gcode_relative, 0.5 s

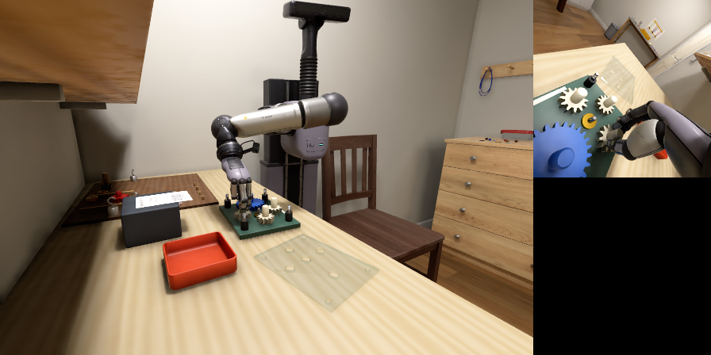R 398 -351 830, 0 0 -100, 100 6 0, 12, tips 13 27 105, 20 51 106, 5 51 105, -9 36 47. Base. Camera 945 -478 1043, -92 32 -25, 33 95 0

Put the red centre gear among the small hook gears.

G91 G1 X-9.1 Y-10.3 Z62.2 A0.1 B0.0 C-2.8 S26.4
M100 (thumb) -0.2 -6.4 -0.2
M100 (index) 0.0 7.0 -0.2
M100 (middle) 0.0 6.7 -0.2
M100 (ring) 0.0 -1.3 5.8
